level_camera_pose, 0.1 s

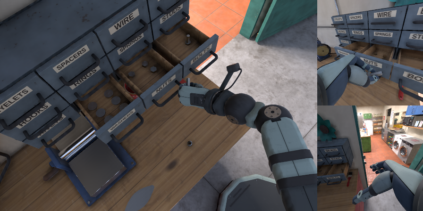R 423 359 499, -71 65 -25, -24 11 96, 81, tips 13 -10 103, 18 89 104, 3 90 105, -11 90 102. L 36 565 329, -6 69 72, 100 3 5, 2, tips 13 -27 104, 13 -47 106, 6 -37 57, -8 -35 51. Camera 891, -8 90 42, 100 9 0
R606590375429565475476511596081t500500500i500500500m500500500r500500500 L509641332494569572600503505002t500500500i500500500m500500500r500500500

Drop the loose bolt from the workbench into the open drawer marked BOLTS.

L508634343504568574600504491000t502493498i501506497r500500499
